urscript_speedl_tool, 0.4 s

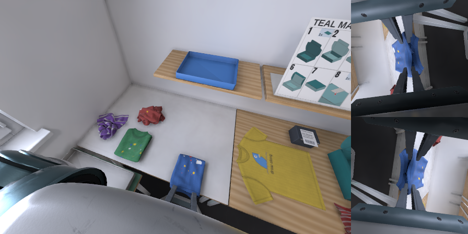R 94 777 81, 16 49 86, 15 -87 46, 13. L -8 777 114, 39 48 78, -16 87 -46, 15. Base. Head 18 52. Camera 1594, 0 79 61, 100 0 0

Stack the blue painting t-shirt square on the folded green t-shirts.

speedl(in_tool([0.000, -0.005, -0.014, 0.08, 0.00, 0.01]), a=5) # right
rq_move(230) # right
speedl(in_tool([0.000, 0.002, -0.009, -0.09, 0.00, -0.01]), a=5) # left
rq_move(225) # left
set_base([0.000, 0.000, 0.000])
set_head([0.00, 0.00])
